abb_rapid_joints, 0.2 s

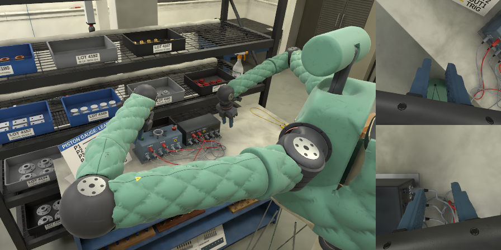R joints 90 59 -105 132 -102 93 -5, 548 -275 135, -4 -25 -97, -98 18 0, 39. L joints 109 65 -104 128 -97 83 -107, 654 305 310, 25 4 -97, 18 -98 0, 23. Torso joints 786. Camera -21 901 957, 49 -68 -55, -80 -60 3
T_ROB_R: MoveAbsJ [89.7,58.7,-105.1,132.2,-102.3,93.1,-4.8], vmax, fine, tool0;
T_ROB_R: g_MoveTo 38.6;
T_ROB_L: MoveAbsJ [109.1,64.9,-104.5,127.8,-96.6,82.6,-106.9], vmax, fine, tool0;
T_ROB_L: g_MoveTo 22.9;
Set_torso [786.3];

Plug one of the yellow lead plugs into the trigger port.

T_ROB_R: MoveAbsJ [89.0,66.4,-104.8,133.6,-100.7,91.8,3.8], vmax, fine, tool0;
T_ROB_L: MoveAbsJ [109.0,64.9,-104.6,127.8,-96.8,82.5,-106.9], vmax, fine, tool0;
Set_torso [788.3];
